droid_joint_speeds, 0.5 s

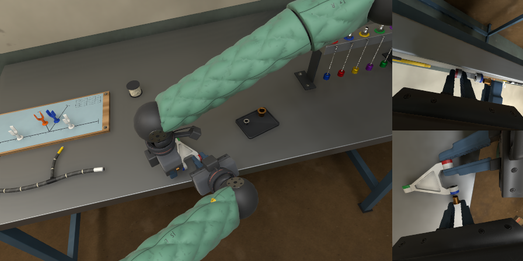R joints -65 146 53 100 108 -66 -13, 805 -163 22, 0 0 -100, -93 36 0, 16. L joints 91 11 -106 108 18 -71 98, 768 -240 18, 84 -32 -44, 36 93 0, 14. Torso joints 553. Camera 455 40 670, 46 -42 -78, -76 -64 -11

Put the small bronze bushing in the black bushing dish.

[0.15, -0.24, -0.01, 0.14, 0.02, -0.08, -0.10, 0.91, 0.00, 0.00, 0.00, 0.00, 0.01, 0.00, 0.00, 1.00, -0.004]
